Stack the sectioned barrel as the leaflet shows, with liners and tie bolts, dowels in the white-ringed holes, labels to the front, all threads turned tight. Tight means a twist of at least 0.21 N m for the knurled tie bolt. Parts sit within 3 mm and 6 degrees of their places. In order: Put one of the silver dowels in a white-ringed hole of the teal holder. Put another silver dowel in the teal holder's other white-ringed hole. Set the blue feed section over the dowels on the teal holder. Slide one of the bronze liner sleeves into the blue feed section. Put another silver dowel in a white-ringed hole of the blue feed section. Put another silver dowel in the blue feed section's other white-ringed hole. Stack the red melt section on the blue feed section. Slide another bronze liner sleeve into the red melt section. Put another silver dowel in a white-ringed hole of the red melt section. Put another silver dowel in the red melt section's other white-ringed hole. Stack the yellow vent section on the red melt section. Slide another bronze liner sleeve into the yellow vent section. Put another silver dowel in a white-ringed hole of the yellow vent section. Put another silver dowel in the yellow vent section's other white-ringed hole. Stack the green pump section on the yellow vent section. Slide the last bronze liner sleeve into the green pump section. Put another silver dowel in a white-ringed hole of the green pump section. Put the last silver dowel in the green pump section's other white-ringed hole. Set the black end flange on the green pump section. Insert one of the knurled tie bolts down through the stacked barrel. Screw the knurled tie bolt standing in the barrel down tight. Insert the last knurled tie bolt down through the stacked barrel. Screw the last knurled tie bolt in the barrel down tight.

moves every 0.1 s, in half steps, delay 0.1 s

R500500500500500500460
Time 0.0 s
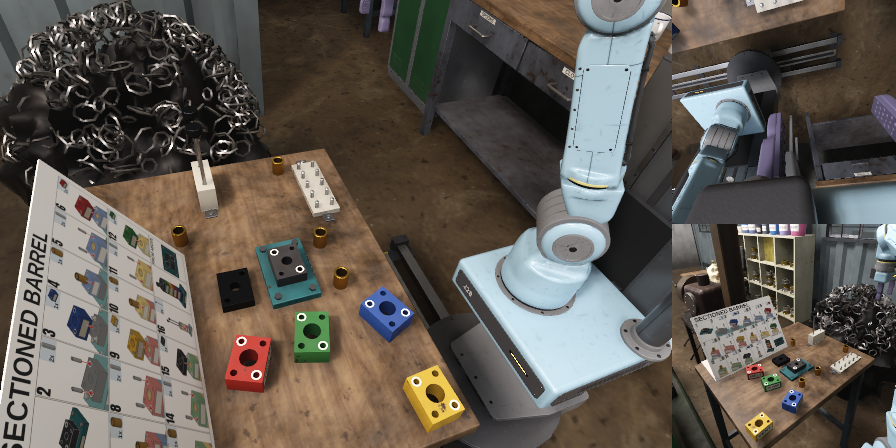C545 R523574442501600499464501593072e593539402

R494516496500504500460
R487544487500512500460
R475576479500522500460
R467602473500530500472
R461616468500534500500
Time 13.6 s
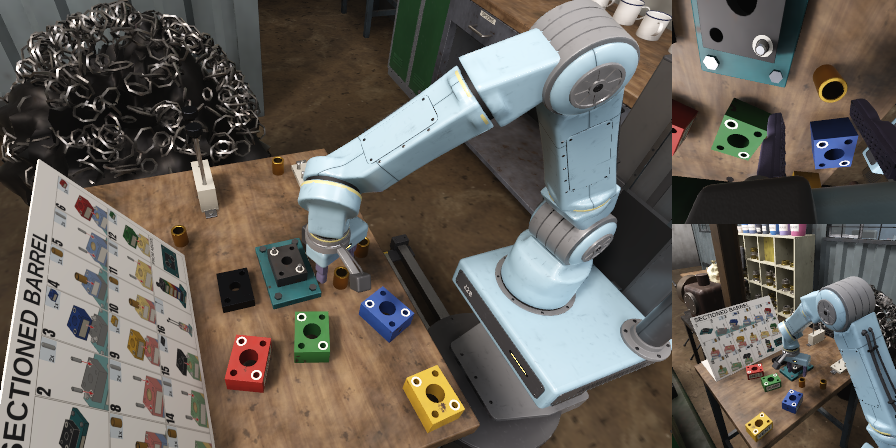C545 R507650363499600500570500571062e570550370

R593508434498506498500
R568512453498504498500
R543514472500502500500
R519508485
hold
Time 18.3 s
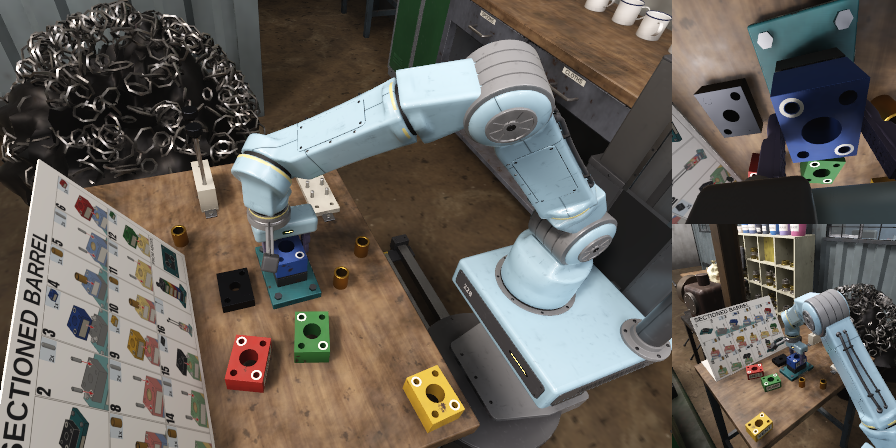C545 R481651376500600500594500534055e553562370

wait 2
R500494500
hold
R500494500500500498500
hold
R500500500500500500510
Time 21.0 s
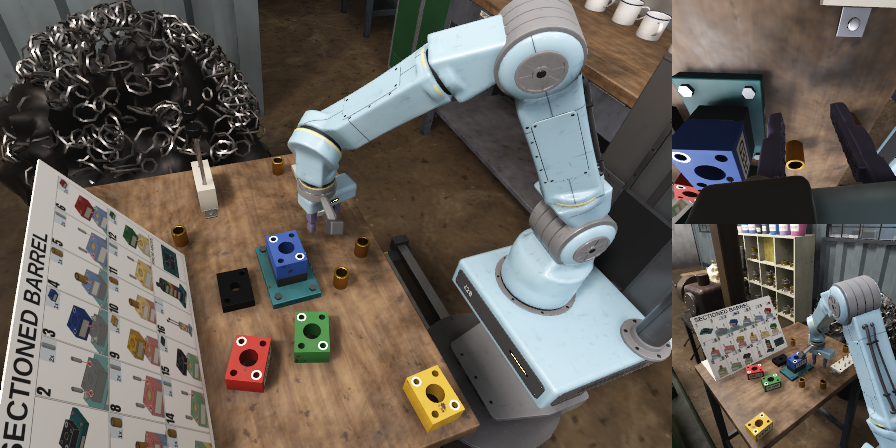C545 R499652396500600500582500557039e563552382

R569494479
R581494478
R573500481
R549508486
R522508493
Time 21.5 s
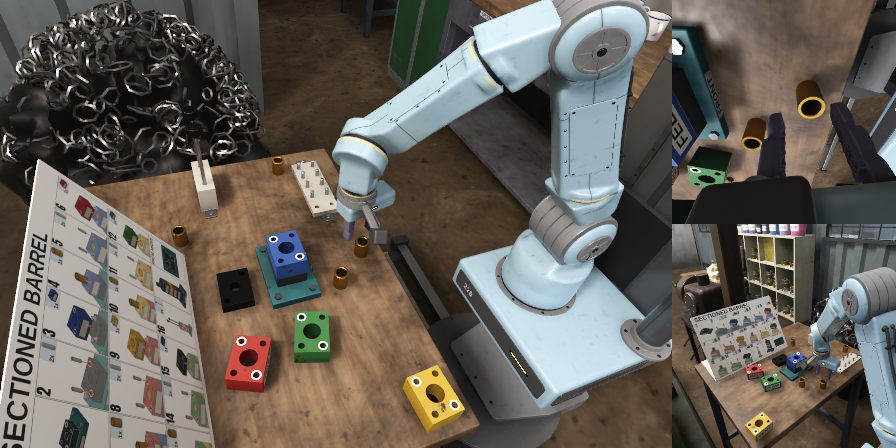C545 R518652391499600500582500557039e577544381

R508502498
R500500500498500498500
hold
hold
R500512500
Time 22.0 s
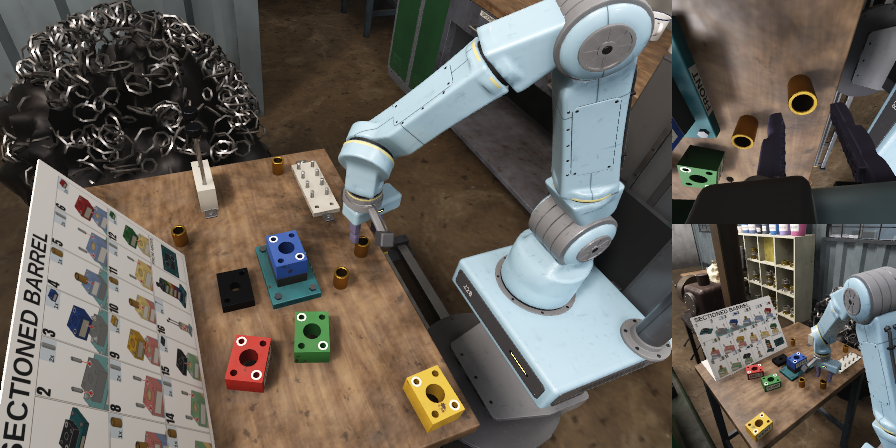C545 R519652391500600500582500557039e577544382

R502524502
R504526504
R504516504502500500461
R504510502
R502504500500498500500
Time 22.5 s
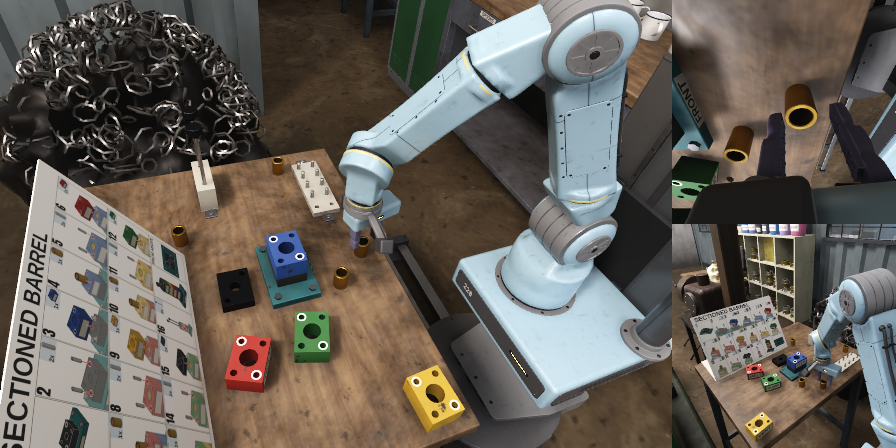C545 R520657391500600501582500557029e574546381

hold
hold
hold
R500496500
R500486500
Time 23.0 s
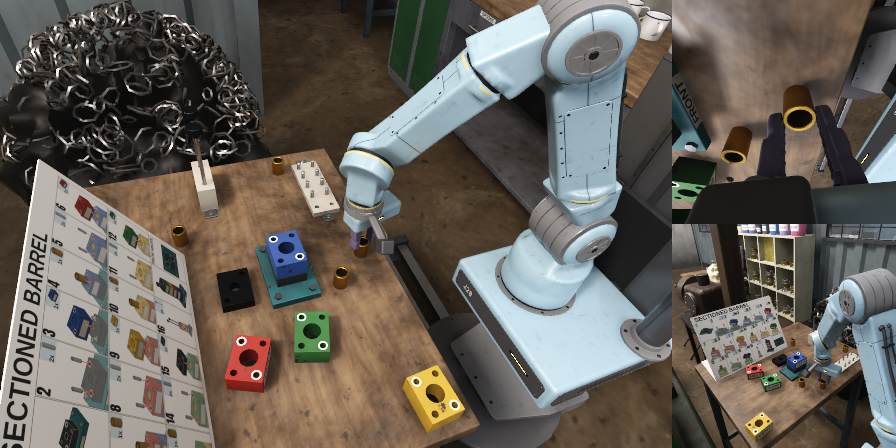C545 R520657391500600500582500557026e574546381

R496470500
R474448489
R449430478
R423422469
R408428462
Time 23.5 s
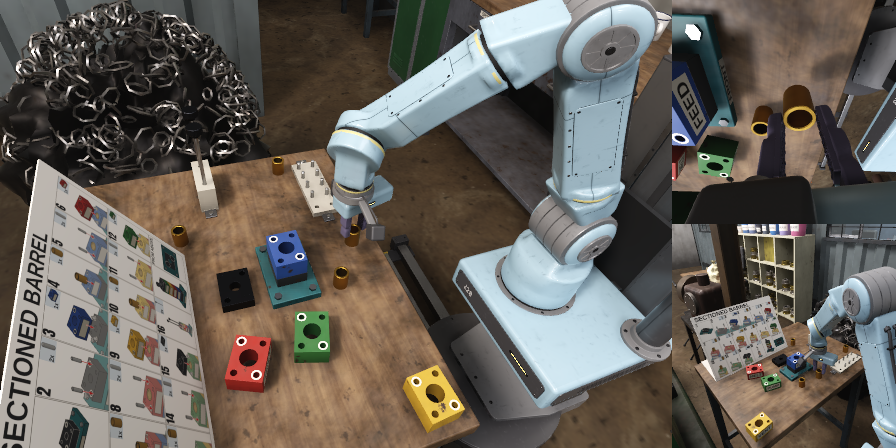C545 R512644388500600500582500557026e577544381

R396452455
R394476453
R410498462
R439512475
R470510489
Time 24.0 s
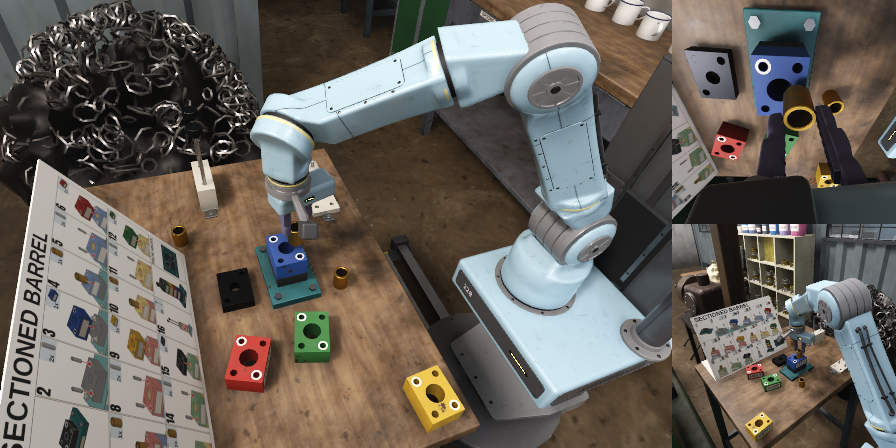C545 R487636377501600500582499557026e563552375

hold
R500500500
hold
hold
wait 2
R498502500
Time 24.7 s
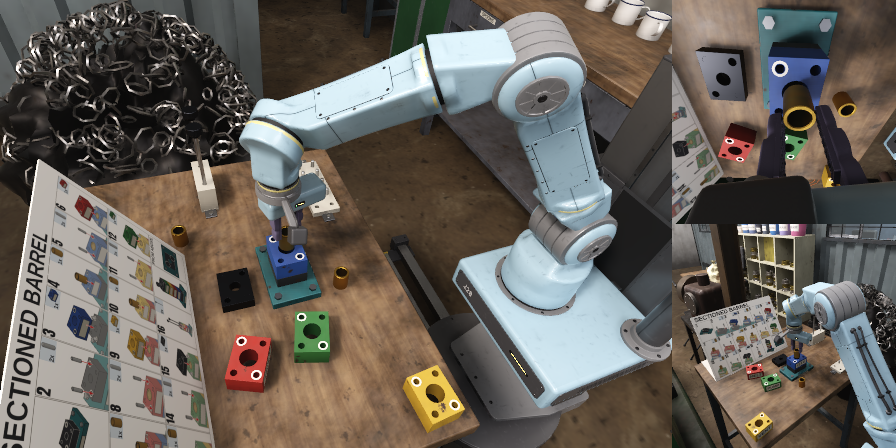C545 R485637376500600500582500557026e560555374

R498506500
R498510500
R500510500
R500510500
R502510500
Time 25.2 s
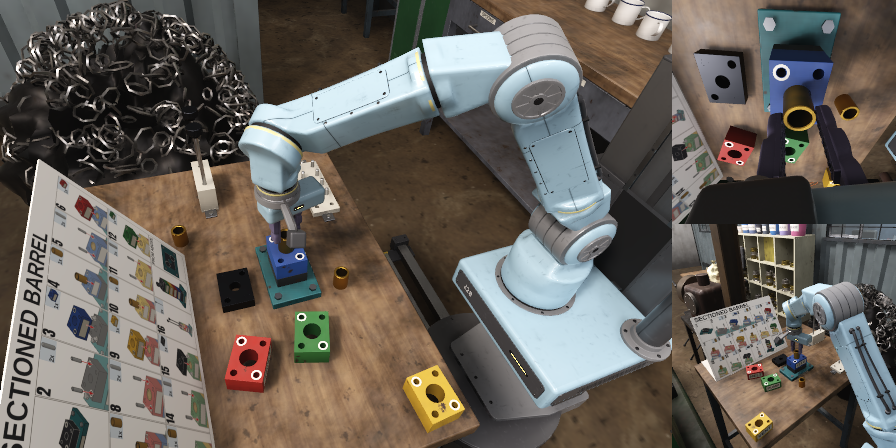C545 R484639376500600500582500557026e559556374

R500512500
R500512500
R500510500
R500510500
R500510500
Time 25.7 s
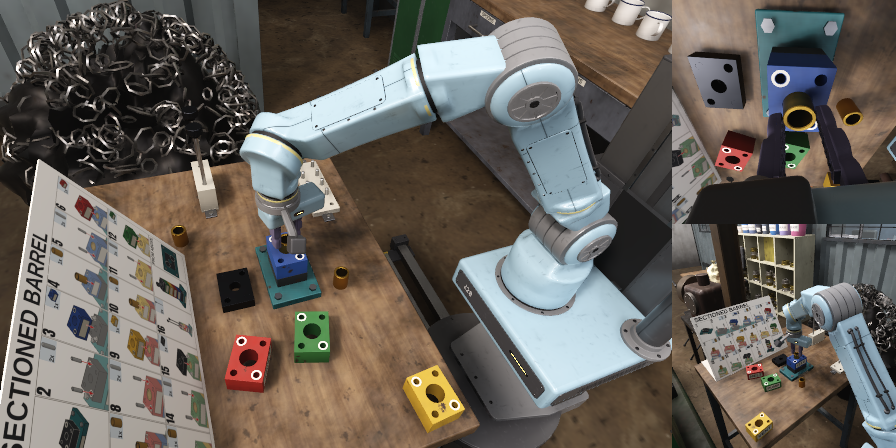C545 R484642376500600500582500557026e558556373

R500510500
R500510500
R500512500
R500512500
hold
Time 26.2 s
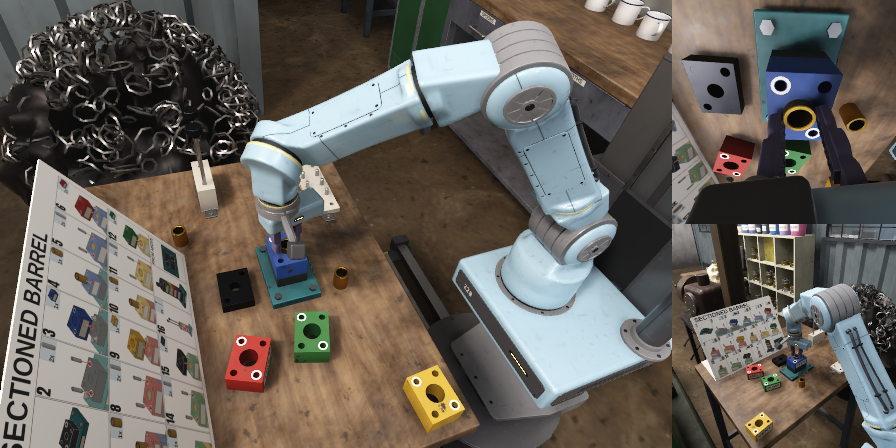C545 R484646376500600500582500557026e557557373

hold
hold
R500500500500500500510
R500500500500500500506
hold
hold
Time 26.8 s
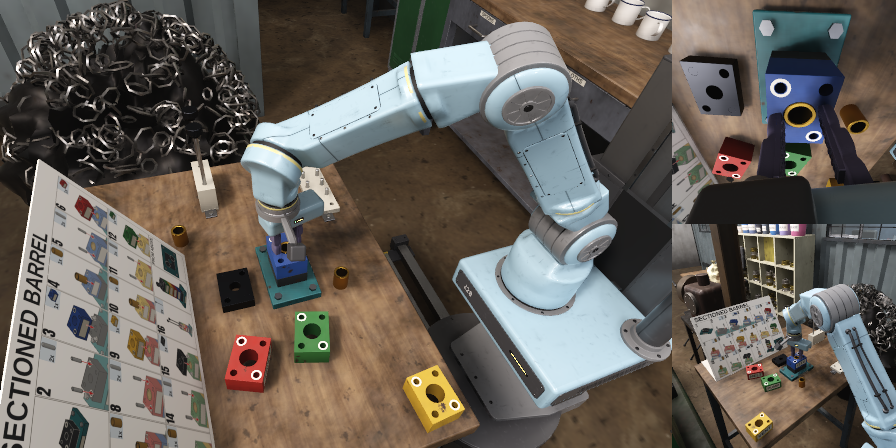C545 R484646376500600500582500557032e557557373

R500496500
R498482498
R500476510500496500500
R508484544500486500500
R517498579500478500500
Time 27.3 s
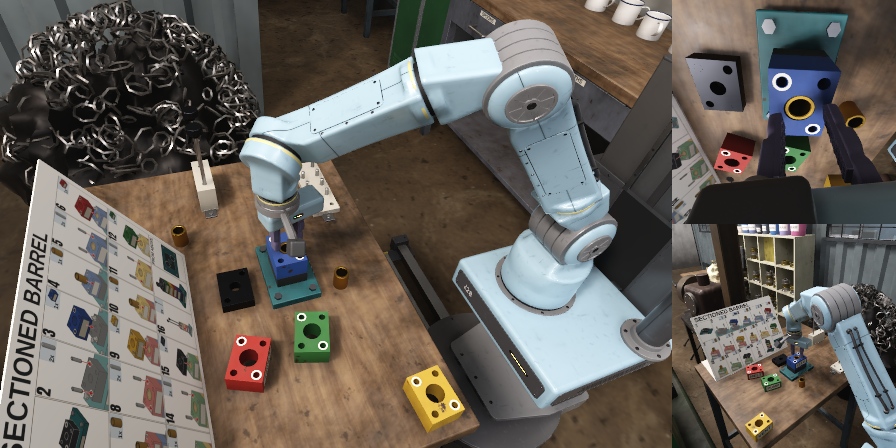C545 R484643378500600500580500559033e558556375

R524508601500472500500
R525516609500468500485
R527520615500468500500
R525520613502470500500
R527522615502468500500
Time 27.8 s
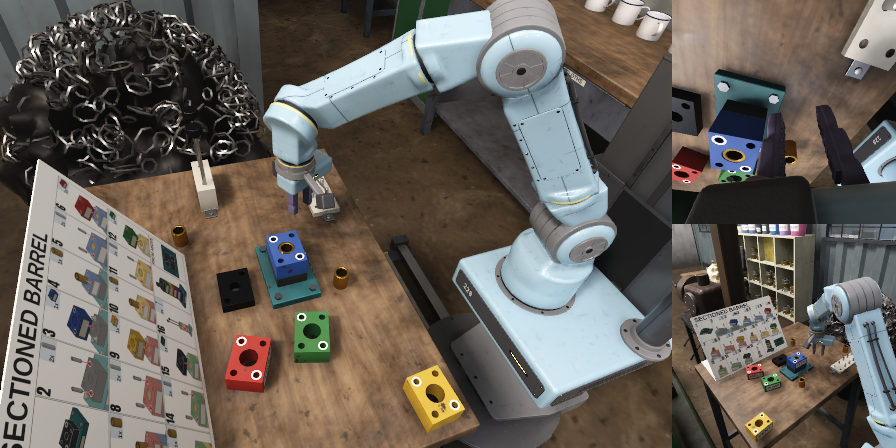C545 R490645403500600500563500577022e559554388

R523528605500470500500
R519540579500478500500
R512550553500486500500
R505550524
R502542506502498500500
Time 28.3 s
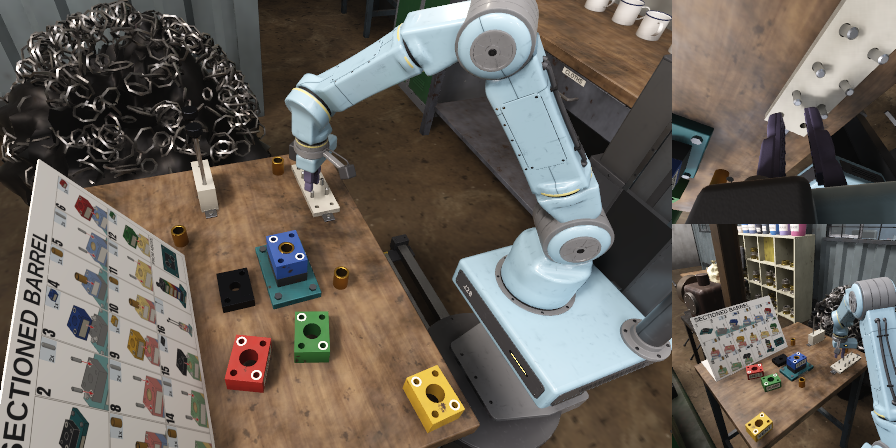C545 R496655428500600499543501590018e557556402

R500522498
hold
hold
hold
R502498504
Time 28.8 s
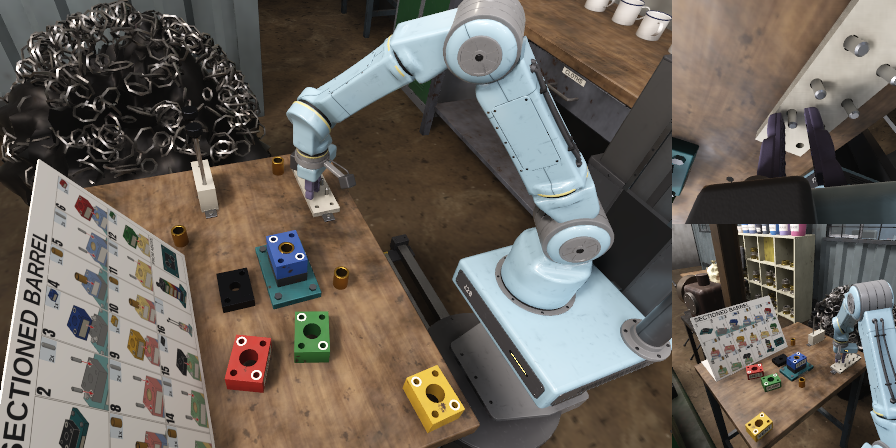C545 R496661428500600500543500590018e554558402

R504498506500500500482
hold
hold
hold
hold
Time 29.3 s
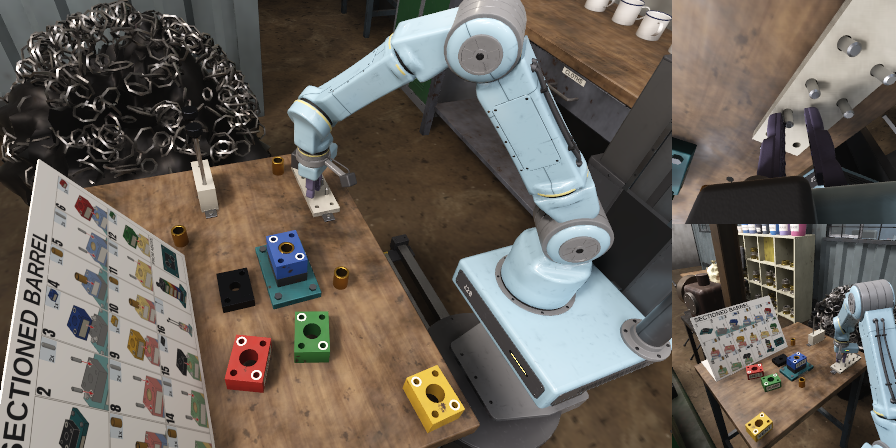C545 R497660429500600500543500590018e554558403

hold
hold
hold
hold
hold
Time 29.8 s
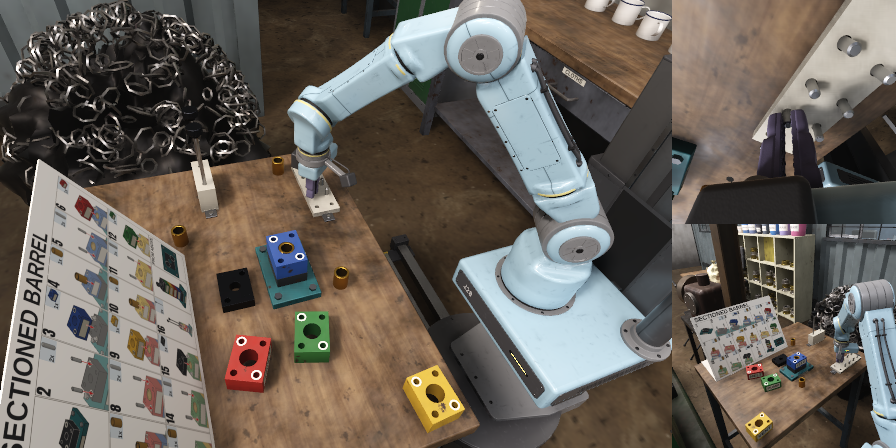C545 R497660429500600500543500590006e554558403

R500498500
R500486500
R500470494
R498458462
R495452426
R493452398500500500500
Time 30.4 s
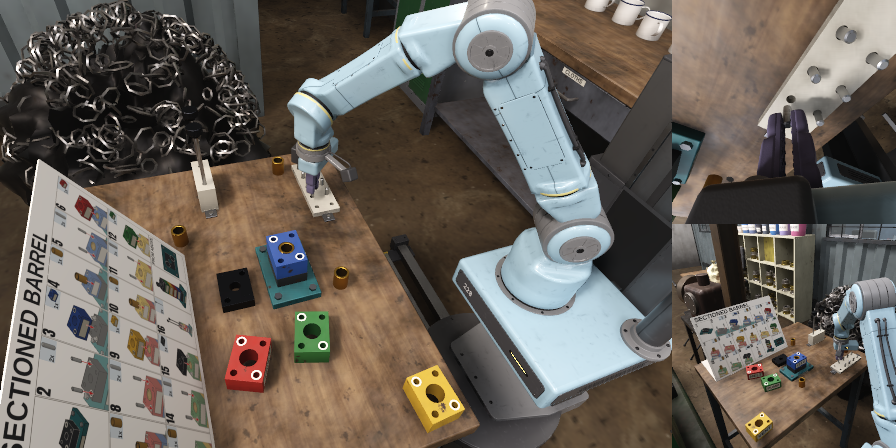C545 R496655426500600500543500590006e557555400

R493456386
R491458379
R492458376
R491466377
R493476378
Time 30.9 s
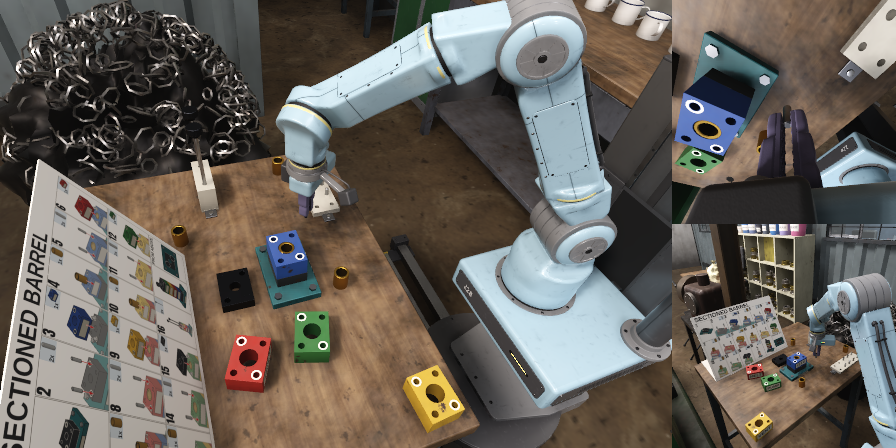C545 R494641392500600500543500590006e565550383

R494494404
R497510436
R497510468498500500500
R498504490
hold
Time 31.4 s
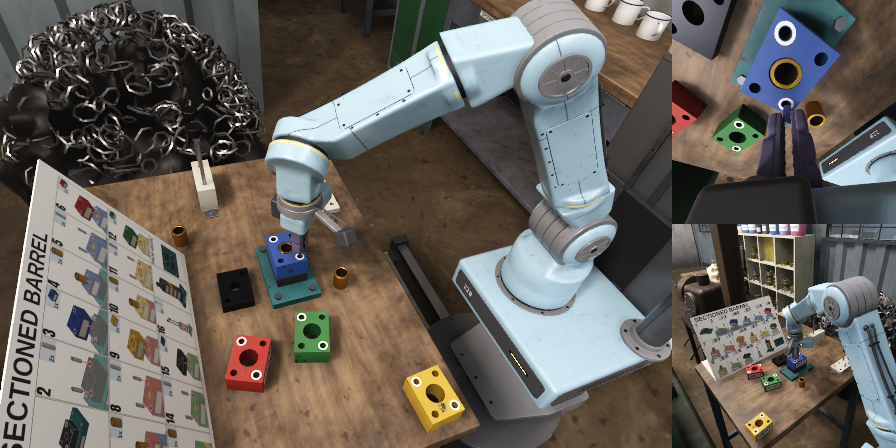C545 R493641373500600500543500590006e565551377

hold
hold
R500502502
R500504502
R500508500
R500510500
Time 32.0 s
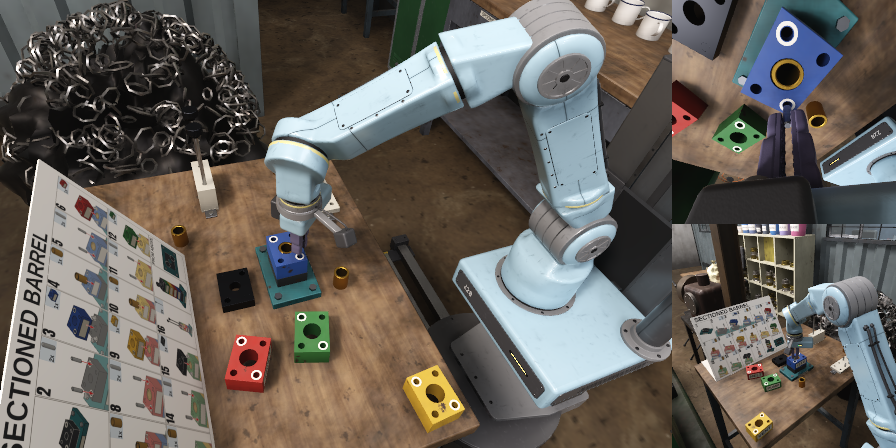C545 R493641373500600500543500590006e565551377

R500512500
R500512500
R500512500
R500512500
R500510500
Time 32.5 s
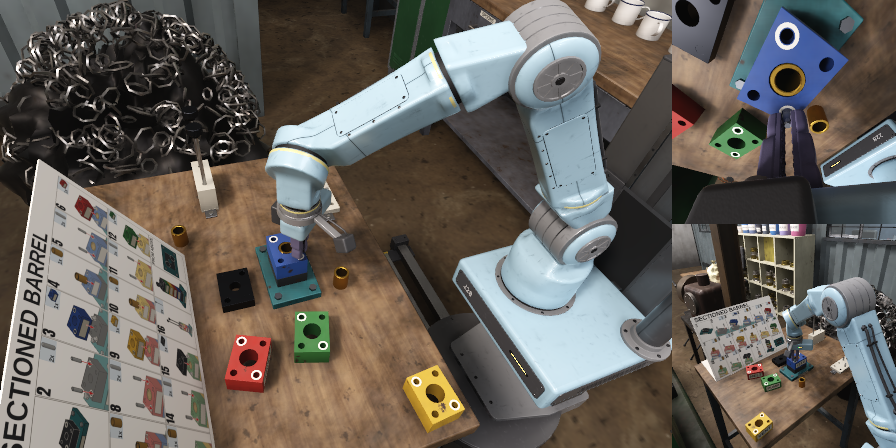C545 R493645373500600500543500590006e563552377

R500506500
hold
hold
R500502500500500500510
R500502500500500500507
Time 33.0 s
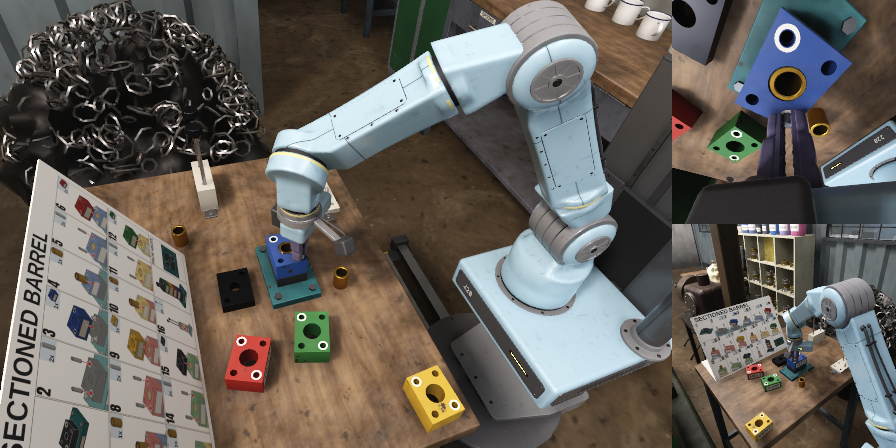C545 R493646373500600500543500590006e563552377

hold
hold
R500490500
R498474498
R501468514
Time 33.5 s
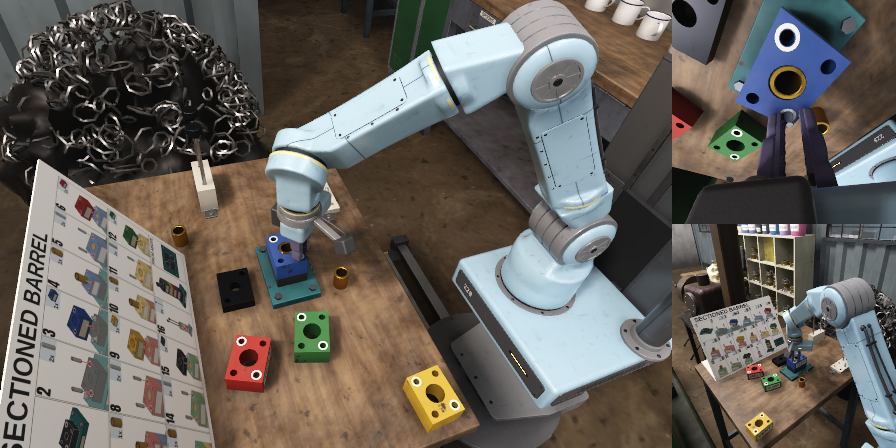C545 R493644373500600500543500590013e563552377

R510484552
R516500591500500500504
R521514615
R525522623
R524522625
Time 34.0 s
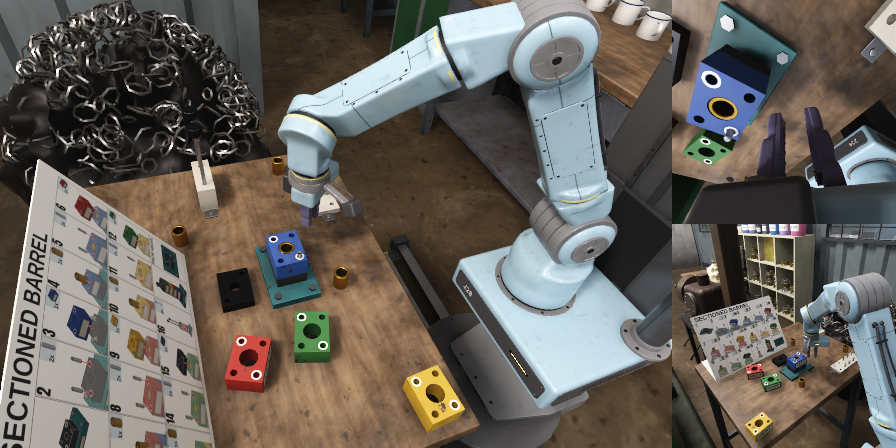C545 R497644397500600500543500590017e566549387

R524522625
R525524623
R521530611
R518542587
R511552557
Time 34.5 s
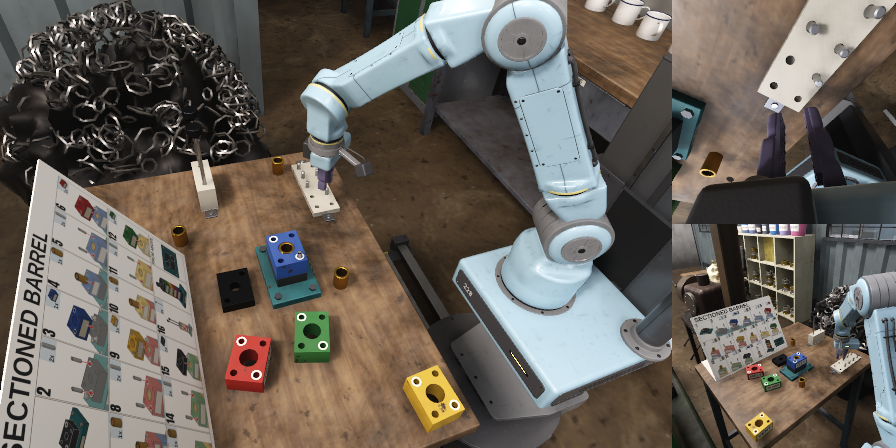C545 R503651426500600499543501590017e564550399

R505552526
R500540506
R500520498
R500504498
hold
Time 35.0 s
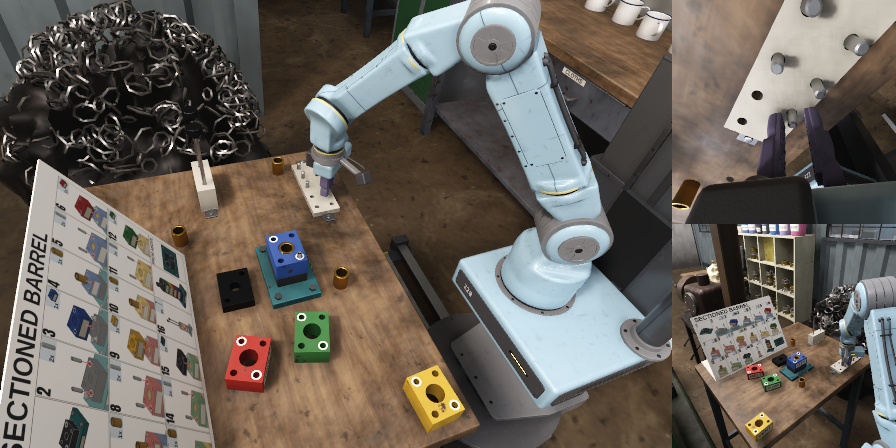C545 R504661431500600500543500590017e558555404

hold
R502500504
R502500506500500500482
hold
hold
hold
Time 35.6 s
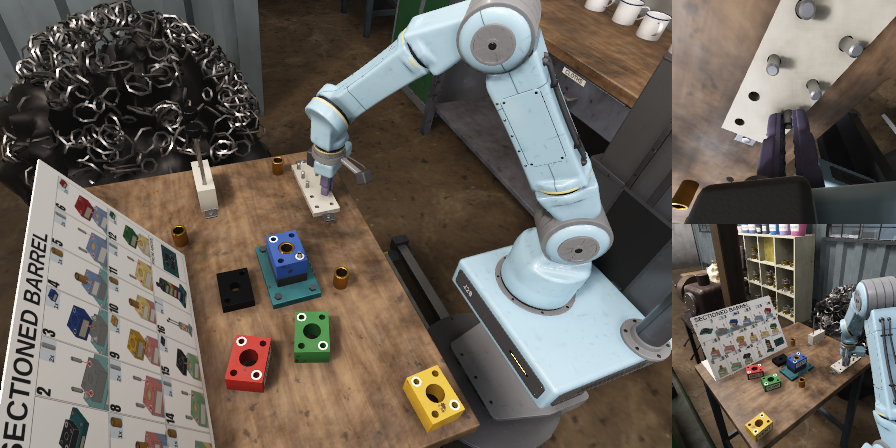C545 R504661432500600500543500590007e558555404

hold
hold
R500496502
R500484502
R498470494500498500500
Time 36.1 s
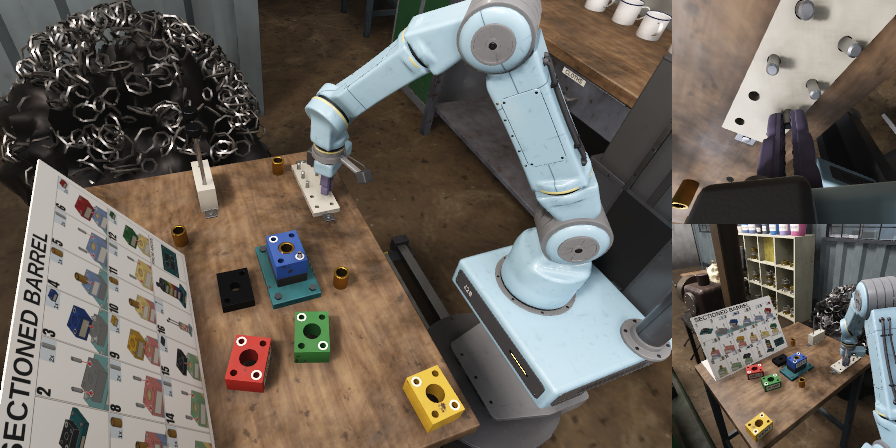C545 R504660432500600500543500590006e559555404

R485458467502488500500
R471452435502478500500
R458454410500472500500
R450456398500470500500
R449456390500468498500
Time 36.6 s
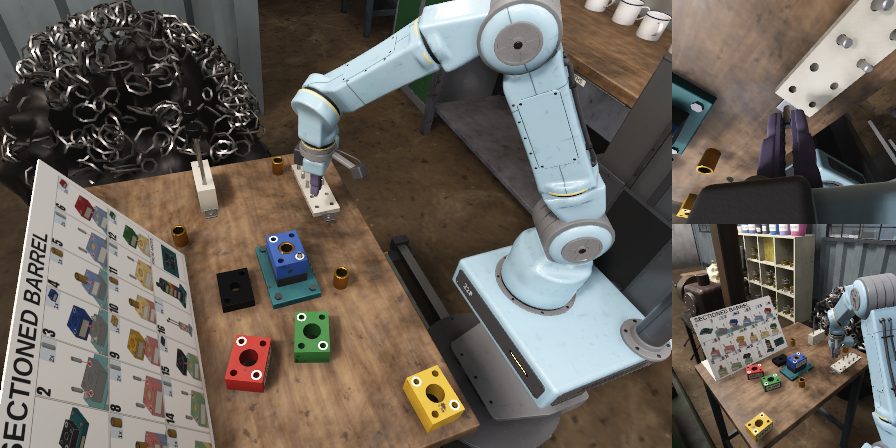C545 R497648417500600500527500596006e562552398

R449458388500466500500
R449466392498468500500
R451476394498470500500
R462496418500476500500
R474510445500484500500
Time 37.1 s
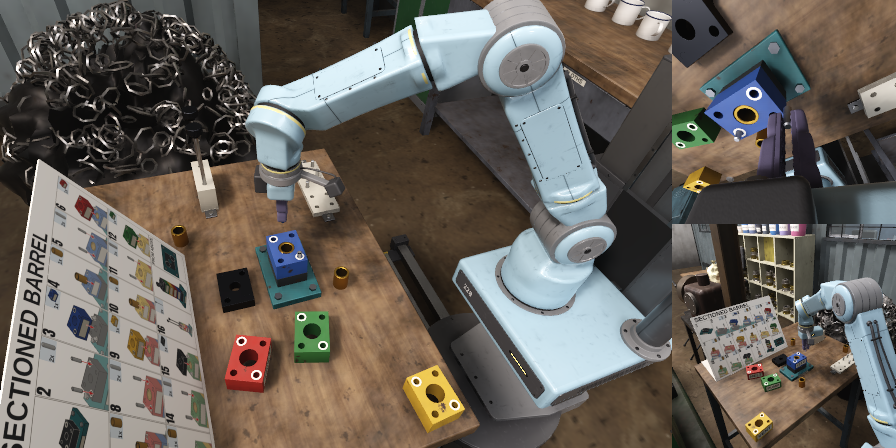C545 R483639386500600500495500600006e557555386

R487510473
hold
R500500500
hold
R500500500500498500500
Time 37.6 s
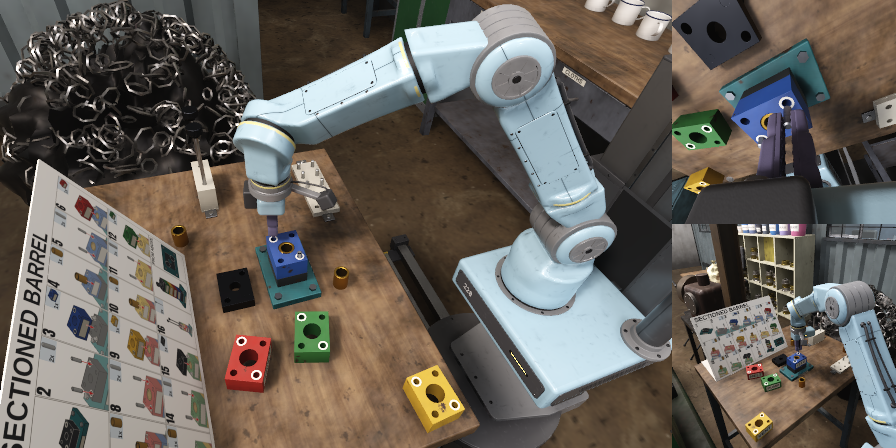C545 R481641382500600500492500600006e556556384

R500502500
R498506500
R498510500
R498510500
R500510500
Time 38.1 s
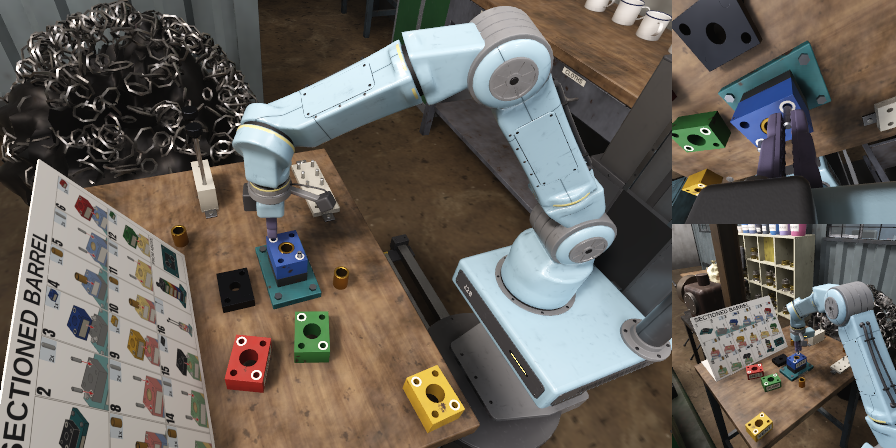C545 R481642382500600500491500600006e555557384

R500512500
R500514500
R500514500
R500510500
R500508500
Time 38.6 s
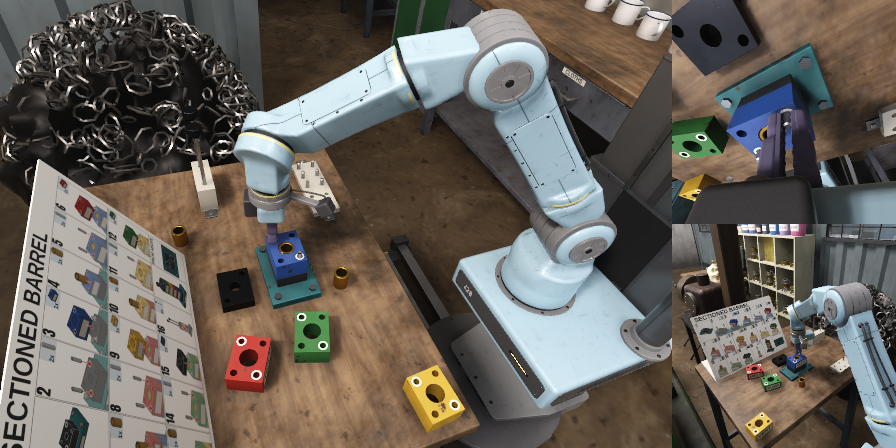C545 R481645382500600500491500600006e554558384

hold
hold
R500502500500500500510
R500502500500500500507
hold
hold
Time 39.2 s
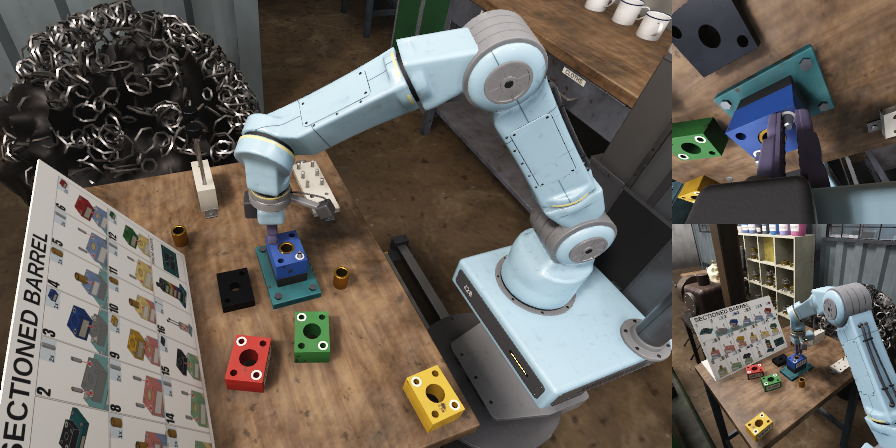C545 R481646382500600500491500600013e554558384

R500494500
R500478498
R501466486500492500500
R504476456500466500500
R505498426500440500540
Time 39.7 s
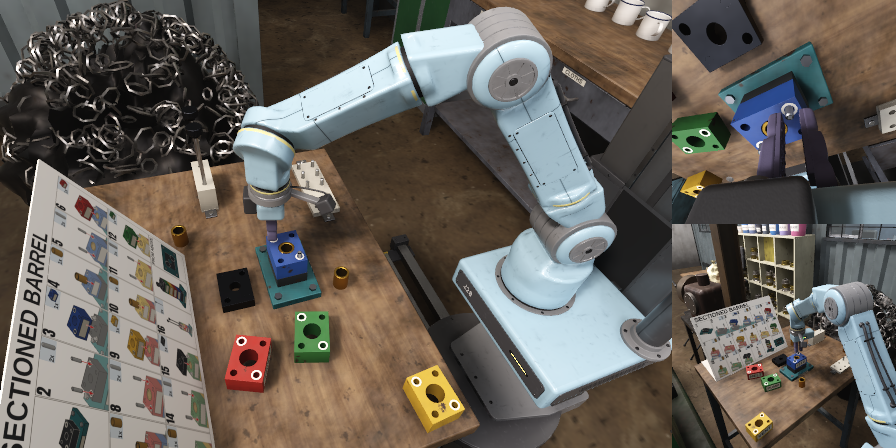C545 R481642381500600500489500599013e555557384

R504512402500422500540
R507520390500414500540
R507526384500410500540
R507526388500412500534
R507524388500414500500
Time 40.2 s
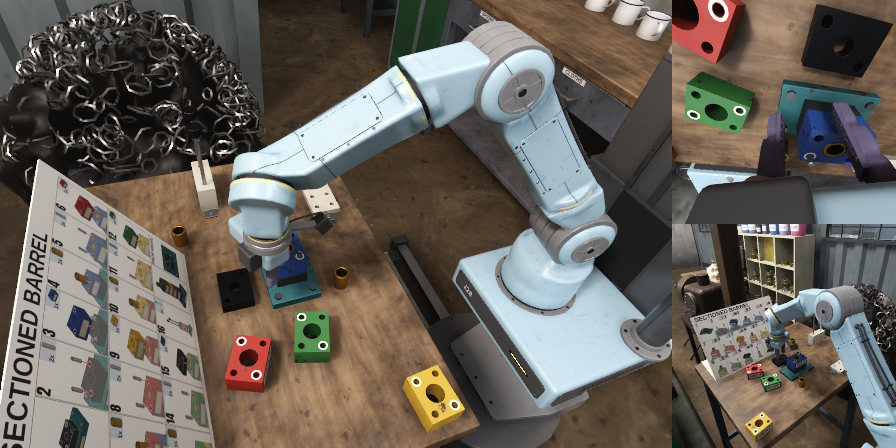C545 R483645355500600500426500568047e553560378

R507524396500420502500
R506526420500438502500
R504524448500458500500
R501514476500480500500
hold
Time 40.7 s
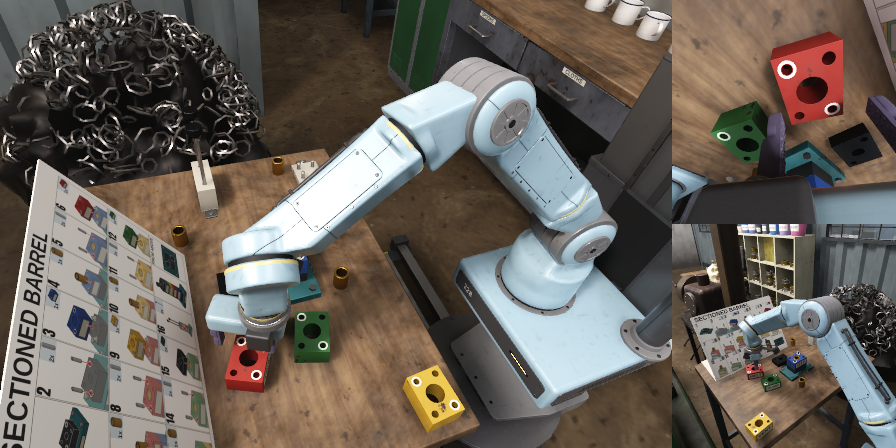C545 R484652331500600500400500509067e548566369

hold
R500512500
R500528498
R498542498
R496544500500502500460
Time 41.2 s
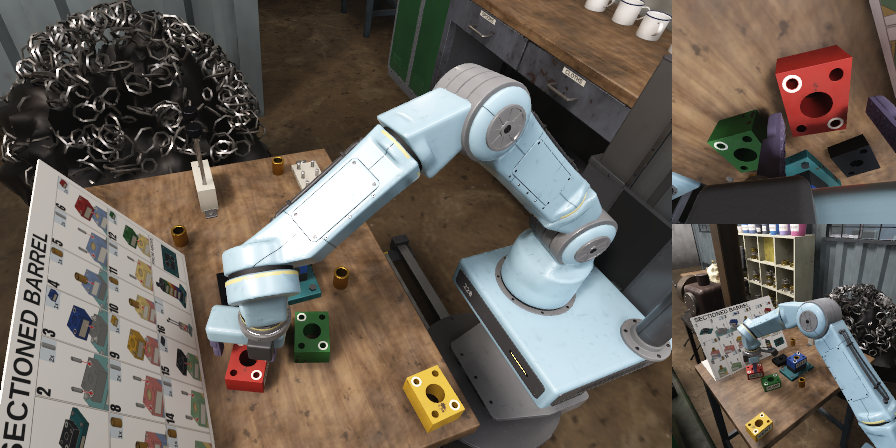C545 R484655330500600500400500507067e546568369

R496530502500502500460
R498508500498500500460
R500502500500500500460
R500502500500500500490
R500502500500500500490
